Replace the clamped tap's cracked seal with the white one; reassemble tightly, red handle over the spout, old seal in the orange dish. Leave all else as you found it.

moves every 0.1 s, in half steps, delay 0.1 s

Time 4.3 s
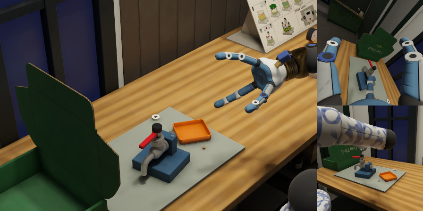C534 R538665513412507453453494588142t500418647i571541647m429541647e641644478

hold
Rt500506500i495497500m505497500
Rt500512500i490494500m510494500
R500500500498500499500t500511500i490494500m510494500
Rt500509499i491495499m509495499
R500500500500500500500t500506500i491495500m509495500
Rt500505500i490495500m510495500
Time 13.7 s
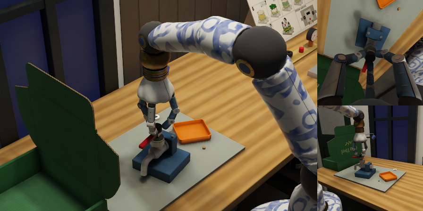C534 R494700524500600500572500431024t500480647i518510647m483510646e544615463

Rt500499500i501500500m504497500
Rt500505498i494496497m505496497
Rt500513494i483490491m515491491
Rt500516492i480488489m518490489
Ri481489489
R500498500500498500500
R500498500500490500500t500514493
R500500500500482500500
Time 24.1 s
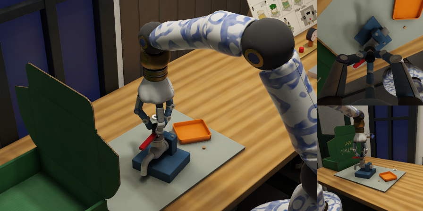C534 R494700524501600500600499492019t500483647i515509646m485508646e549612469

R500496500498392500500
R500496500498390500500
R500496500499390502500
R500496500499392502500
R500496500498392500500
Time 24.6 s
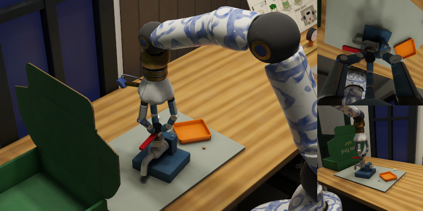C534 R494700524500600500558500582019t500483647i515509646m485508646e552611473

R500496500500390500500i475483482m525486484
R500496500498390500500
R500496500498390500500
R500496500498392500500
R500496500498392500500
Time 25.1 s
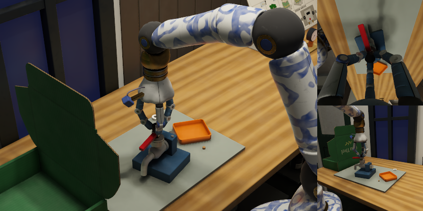C534 R494700524500600500459500591018t500483647i515509646m485508646e554611476

R500496500498390500500
R500496500500390500500
R500496500500392500500
R502496500498392499500
R502496500498390499500
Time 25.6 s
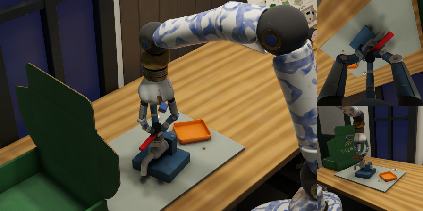C534 R494700524500600501401500511018t500482647i515508646m486509646e557610478

R502496500498390500500
R502496500500392500500
R502496500500392498500
R500496500500390498500e501500504
R500496500498390500500
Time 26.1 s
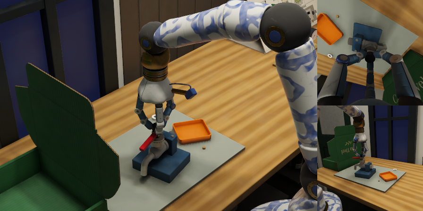C534 R494700524500600500440500420018t500483647i515509646m486509646e558610480

R502496500498392500500
R502496501500390500500
R500496502500390500500
R500496502500392500500
R500496502500398500500
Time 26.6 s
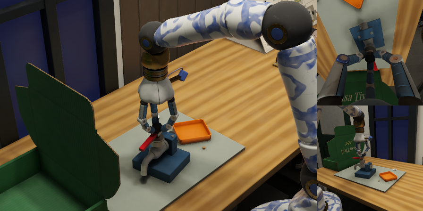C534 R494700523500600500539500408018t500483647i515509646m486509646e560611483

R500496500500424500500
R500498502500450500500e509500512
R500498502500460500500e523506538
R500498502500464500500e536512557
R500498502500472500500e534514556
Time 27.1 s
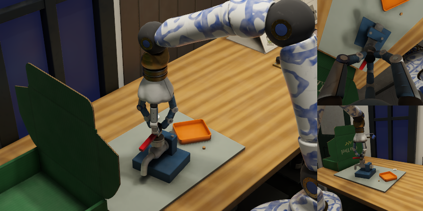C534 R494700523501600500584499446018t500483647i515509646m486509646e564612491

R500498502500480500500t500515493i482489489m516490491e525512544
Rt500504498i495497498m504498498
Rt500499500i501500500m500501500
R500498500t500499500m500501500
Rt500498500i502500500m500500499
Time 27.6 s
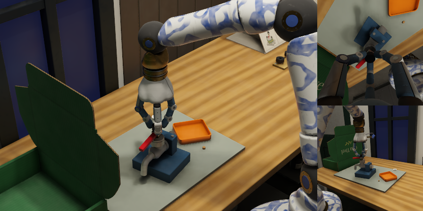C534 R494699524500600500590500457023t500481647i517510647m483510647e567613496

Rt500498499i502500499m499501499
Rt500494499i505503499m495503499
Rt500495500m494503500
R500500500500522502500i503502500m496502500
R500500500500564502500
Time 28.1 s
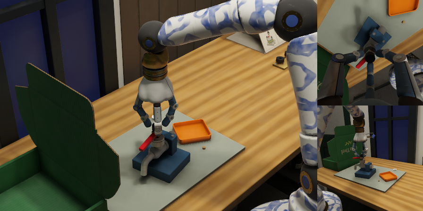C534 R494699524500600500587500451034t500475647i521513646m478513646e567613496

R500500500500596500500
R500498498502608500500
R500498500502608500500m500500501
R500500500500608500500
R500500500500608500500
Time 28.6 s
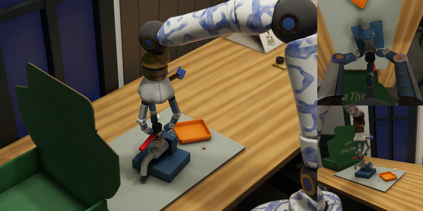C534 R494699524500600500508500400035t500475647i522513646m478513647e565612491

R500500500502608500500
R500500498502608500500
R500498500502608500500
R500498500500608500500
R500500500500608500500
